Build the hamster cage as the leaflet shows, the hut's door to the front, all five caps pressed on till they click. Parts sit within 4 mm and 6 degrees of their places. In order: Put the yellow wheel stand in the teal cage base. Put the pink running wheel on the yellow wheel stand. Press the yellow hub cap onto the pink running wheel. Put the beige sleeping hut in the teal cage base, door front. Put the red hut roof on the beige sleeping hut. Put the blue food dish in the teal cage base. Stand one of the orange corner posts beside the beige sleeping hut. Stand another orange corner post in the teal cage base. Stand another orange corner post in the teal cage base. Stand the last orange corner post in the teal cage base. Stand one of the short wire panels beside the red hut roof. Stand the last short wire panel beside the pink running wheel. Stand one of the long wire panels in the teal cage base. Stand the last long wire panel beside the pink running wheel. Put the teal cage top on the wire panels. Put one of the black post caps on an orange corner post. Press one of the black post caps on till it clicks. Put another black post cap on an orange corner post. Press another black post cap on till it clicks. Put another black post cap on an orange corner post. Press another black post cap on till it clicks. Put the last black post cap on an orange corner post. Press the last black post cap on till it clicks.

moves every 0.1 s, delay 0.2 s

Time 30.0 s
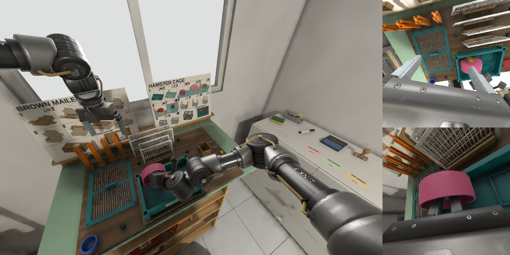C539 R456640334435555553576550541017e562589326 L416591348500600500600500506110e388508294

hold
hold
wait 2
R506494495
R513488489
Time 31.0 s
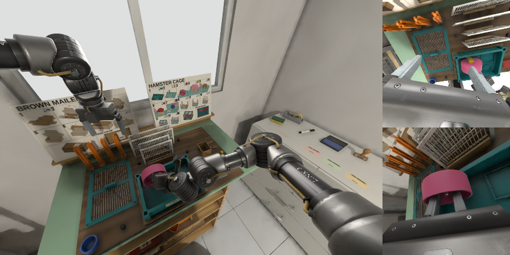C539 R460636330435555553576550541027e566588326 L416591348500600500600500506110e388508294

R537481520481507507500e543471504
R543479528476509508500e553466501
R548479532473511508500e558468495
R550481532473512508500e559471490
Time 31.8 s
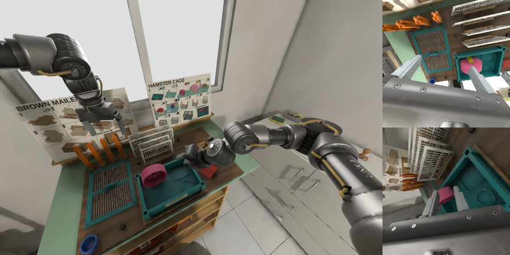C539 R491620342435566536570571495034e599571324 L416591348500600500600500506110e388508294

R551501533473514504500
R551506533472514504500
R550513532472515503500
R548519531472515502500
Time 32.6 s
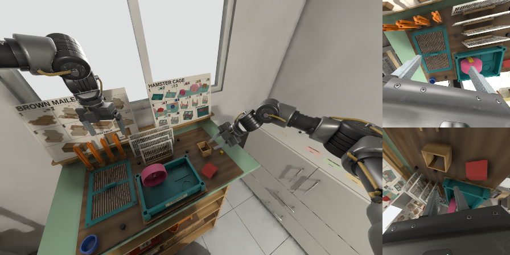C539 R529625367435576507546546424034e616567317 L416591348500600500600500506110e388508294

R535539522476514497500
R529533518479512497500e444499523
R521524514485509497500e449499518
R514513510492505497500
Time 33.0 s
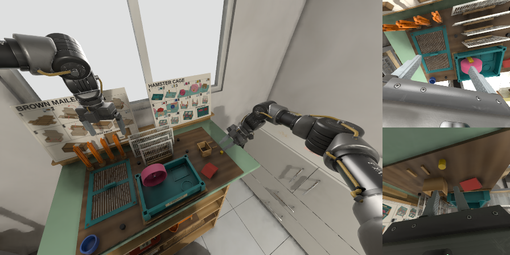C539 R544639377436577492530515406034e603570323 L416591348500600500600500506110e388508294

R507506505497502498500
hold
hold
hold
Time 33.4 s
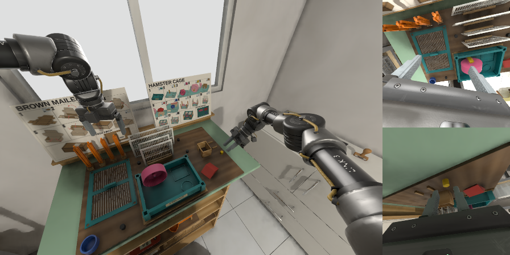C539 R551646381437577486522500402034e588570328 L416591348500600500600500506110e389508294

hold
R495505499
R491511497
R487516496
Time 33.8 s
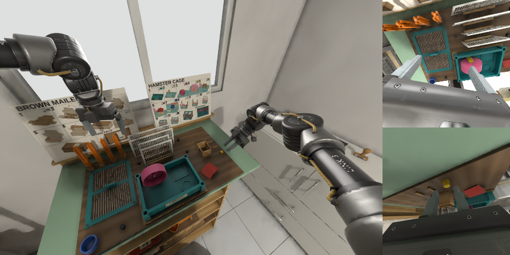C539 R551646381437577486522500402034e588570328 L416591348500600500600500506110e388508294

R486518496
R487515497
R491511498
R496505499
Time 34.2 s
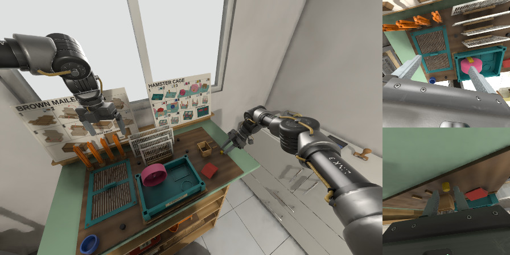C539 R546651380437577486522500403034e586573328 L416591348500600500600500506110e388508294

hold
hold
R500500499500500500466
hold
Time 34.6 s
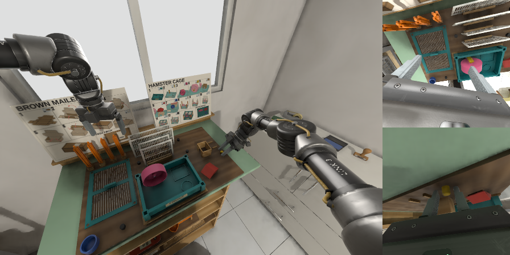C539 R544654379438577486522500402034e585575328 L416591348500600500600500506110e388508294

hold
hold
hold
hold
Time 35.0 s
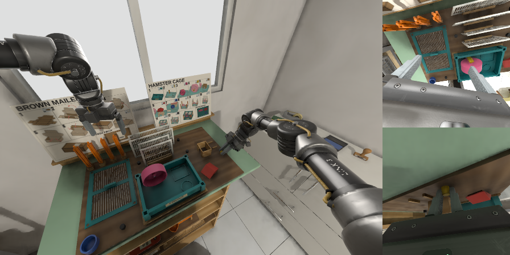C539 R544654379438577486522500403017e586575327 L416591348500600500600500506110e388508294

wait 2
R499490500
R496481498501499500500
R486472491506495501500
R475470482512491502500
R466468475518488502500
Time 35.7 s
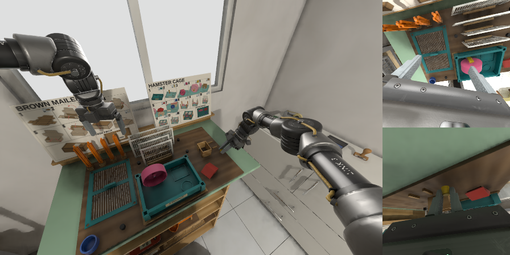C539 R543650379438577486523501403017e588573327 L416591348500600500600500506110e388508294

R460469470522486502500
R456472465524485501500
R455477462524485501500
R456481459523485500500
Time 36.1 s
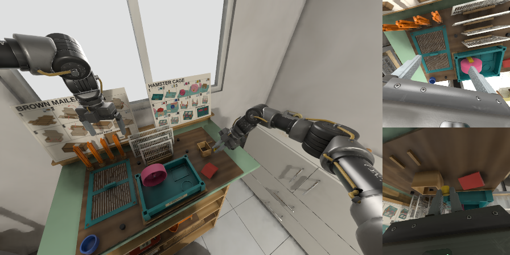C539 R530639369438578495538525411017e605572322 L416590348500600500600500506110e388508294

R459485456523484500500e507500496
R460490452523484499500
R463494451523484498500
R463497449523485497500
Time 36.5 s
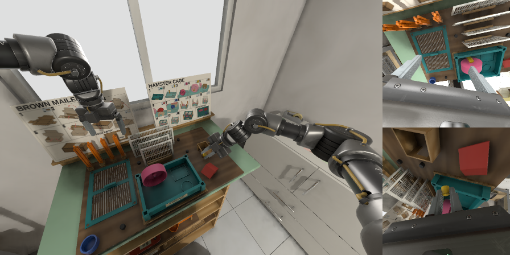C539 R514632353438578508554550432017e611573319 L416591348500600500600500506110e388508294

R463498449523485496500
R461499452523485495500
R457499458523485495500
R450500470524485494500e436499522
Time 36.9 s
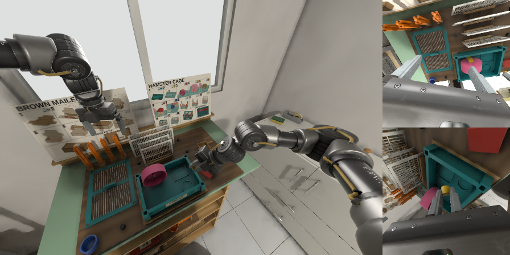C539 R500630334439576519567564463017e606575321 L416591348500600500600500506110e388508294

R444499480524485493500
R440499492524485492500
R440500500522486493500
R450508504521488493500
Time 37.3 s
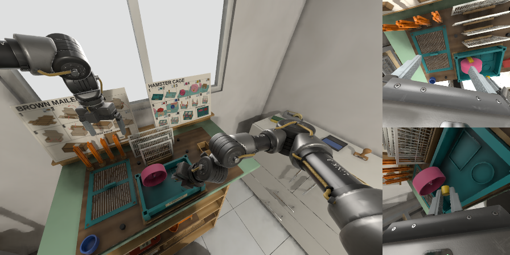C539 R480630323440573531577564498017e582575328 L416591348500600500600500506110e388508294

R464516504520489493500
R480520503515492494500
R492517502510495496500
R499511501
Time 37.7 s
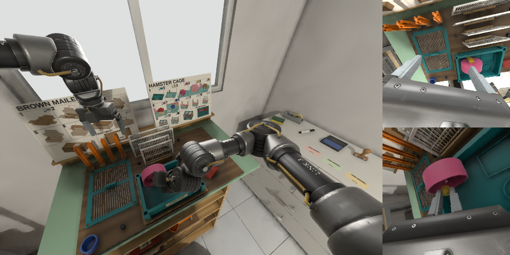C539 R462634324441569541580553527017e559577329 L416591348500600500600500506110e389508294

hold
R501501500500500500500
R501500500
hold
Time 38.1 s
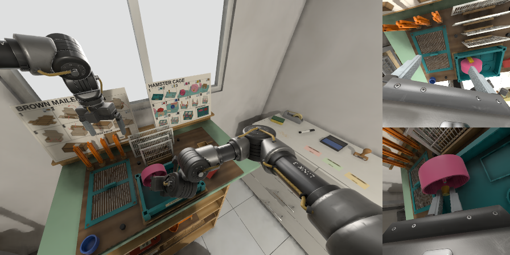C539 R461638324441568543581549533017e557581328 L416591348500600500600500506110e388508294

R499500502
R496500507
R494500510
R495500509
R497500506
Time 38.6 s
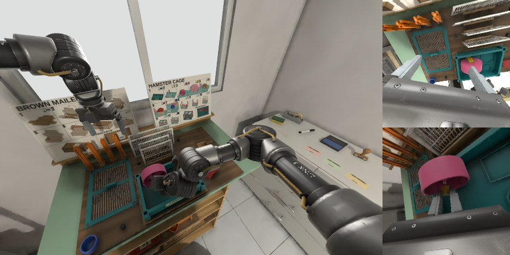C539 R460638325441568543581549533017e557581328 L416591348500600500600500506110e388508294

R499501503
R500501502
R500502501
R499502501
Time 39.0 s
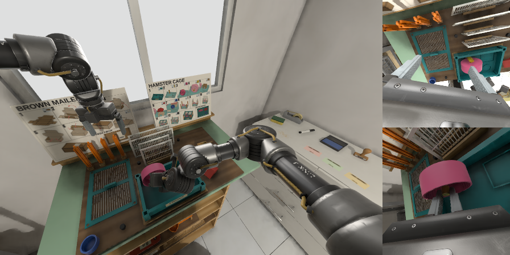C539 R459638328441568543581549533017e557581328 L416591348500600500600500506110e388508294

R499503501
R500503500
hold
R500501500502499501500e502500500
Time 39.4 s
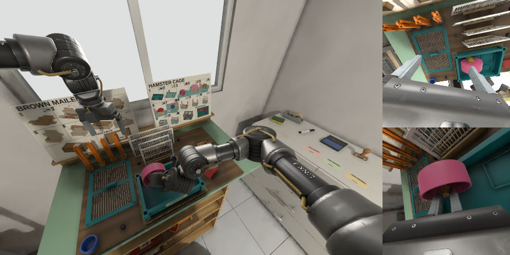C539 R459639328441568543581549533017e557582328 L416591348500600500600500506110e388508294

R499501500505499503500
R499500500508500504500
R500500500509500505500
R500500500508500505500
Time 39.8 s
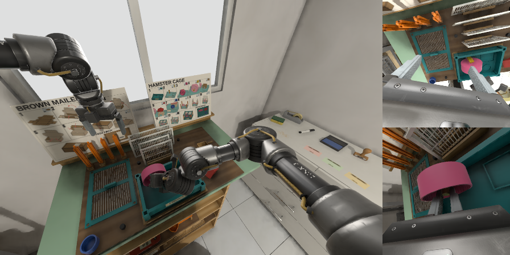C539 R459639328440566545580549535017e558582328 L416590348500600500600500506110e388508294

R501500500507500504500
hold
R500499500502500501500
R500499500501500501500
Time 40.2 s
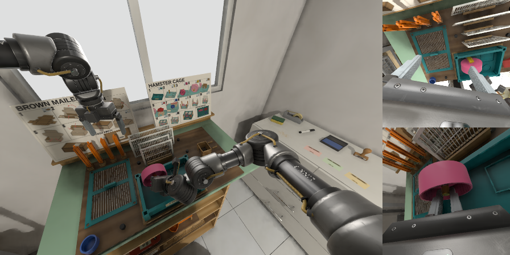C539 R459639328436558551577550540017e562586327 L416590348500600500600500506110e388508294

hold
hold
hold
R499500503
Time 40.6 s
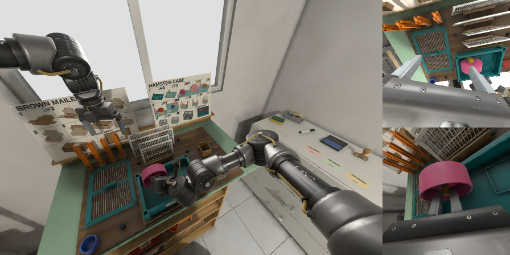C539 R459639328436556553576550541017e562586327 L416590348500600500600500506110e388508294

R497499506
R495498508
R495498508
R496499507
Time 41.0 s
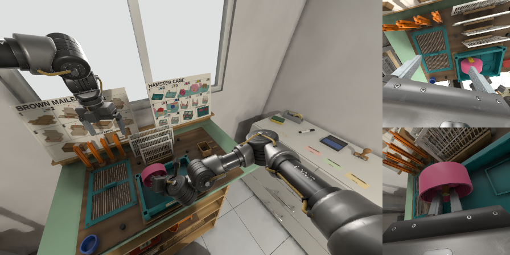C539 R458639329436556553576550541017e562586327 L416590348500600500600500506110e388508294

R496499507
R497500507
hold
hold
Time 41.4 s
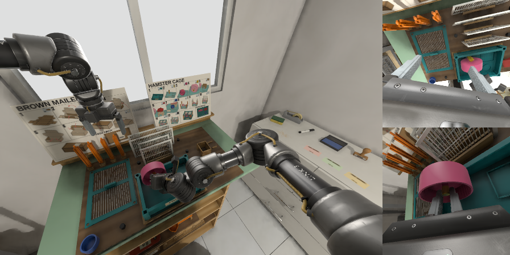C539 R457638331436556552576550541017e561585328 L416590348500600500600500506110e388508295

hold
R499502503
R500503500
R502503496
R504503494
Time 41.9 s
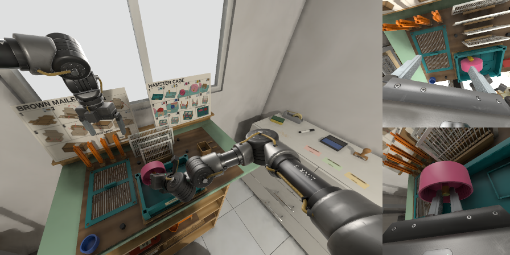C539 R457638331435556552576550541017e561585328 L416590348500600500600500506110e388508295

R504502493
R504501493
hold
hold
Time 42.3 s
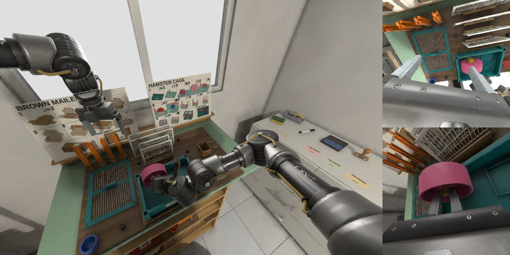C539 R459639329436555553576550541017e563586327 L416591348500600500600500506110e388508294

hold
R501499497499500500510
hold
hold
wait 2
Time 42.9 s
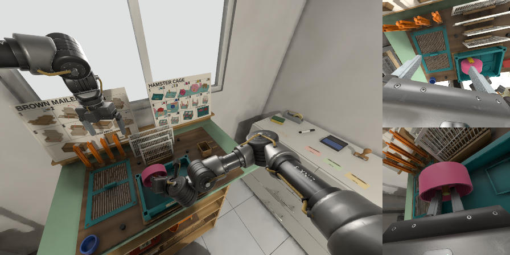C539 R459639328436556553576550541026e563586327 L416590348500600500600500506110e388508294

hold
R506495495
R513489489
R517482485500500499500
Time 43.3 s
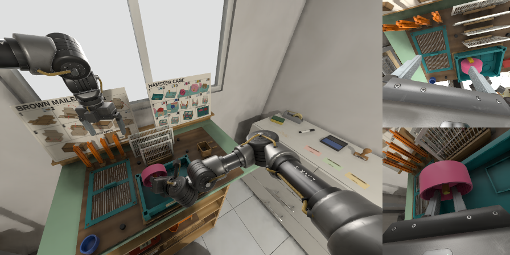C539 R459639328436556552576550540027e563586327 L416590348500600500600500506110e388508294

R516479486499499498497e499489503
R512476493497499495500e481468508
R509476502495499492500e472446510
R507475508495500490500e471438510
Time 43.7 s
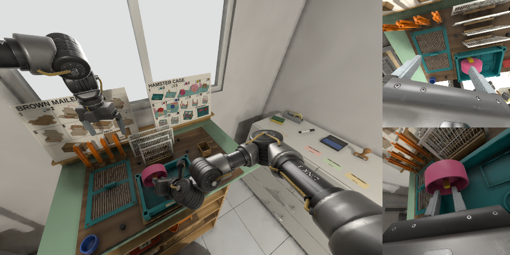C539 R464633323436556552577550541027e565585327 L416590348500600500600500506110e388508294

R515478519492500486500e491441507
R527481532490499482500
R539487545488498480500
R543495550487497482500
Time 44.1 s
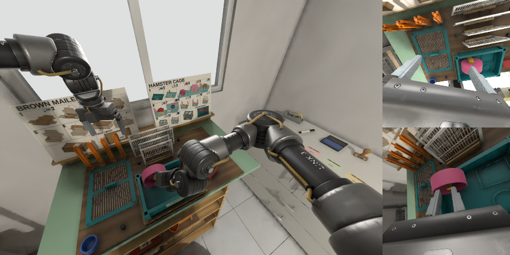C539 R468624325442567547581543539024e558566331 L417591348500600500600500506110e389508294

R543502552487497483500
R542506552488497483500
R541511550488497483500
R541516549488497483500
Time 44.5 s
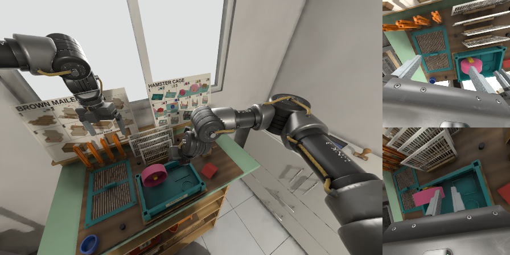C539 R483622344460585533589528536024e570554331 L416591348500600500600500506110e388508294

R541521548487496483500e480488500
R540526546487496483500e465489500
R536528542489497484500e454497499
R531527537490498486500
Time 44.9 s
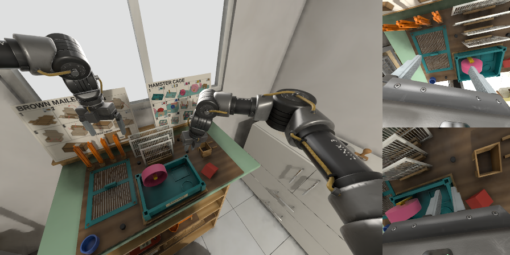C539 R499628363479596516592514537024e569551331 L416591348500600500600500506110e388508294

R522522526493498490500
R515515517496499493500
R508509509498499496500
hold
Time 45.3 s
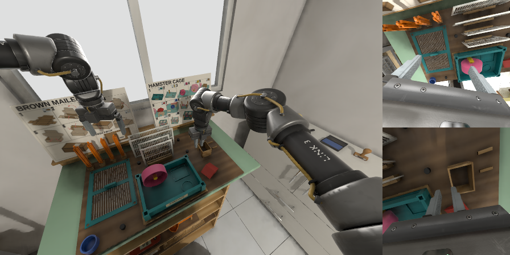C539 R511638377496600501592503539024e551552330 L416591348500600500600500506110e388508294

hold
hold
hold
R500506500
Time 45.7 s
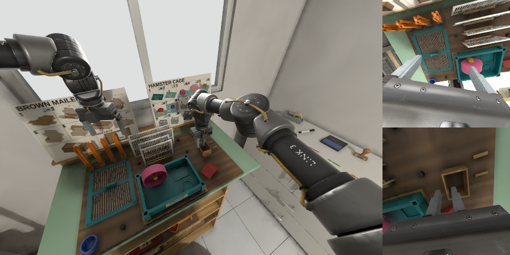C539 R513640380500600499592500540024e544555329 L416591348500600500600500506110e388508294

R500511500
R500517499
R499518500501499500500
R499516500
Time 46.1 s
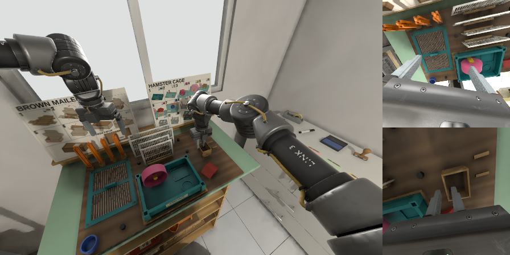C539 R513642379500600500592500540024e544556329 L416591348500600500600500506110e388508294

R500511500
R501505500
hold
hold
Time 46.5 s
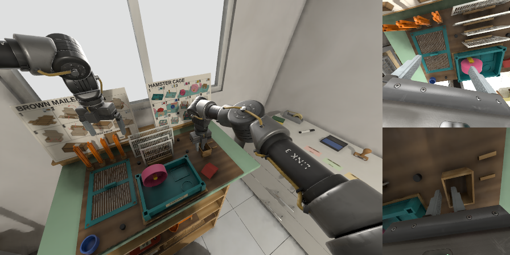C539 R512648379500600500591500541024e543560329 L416591348500600500600500506110e388508294

R500500500500500500476
hold
hold
hold
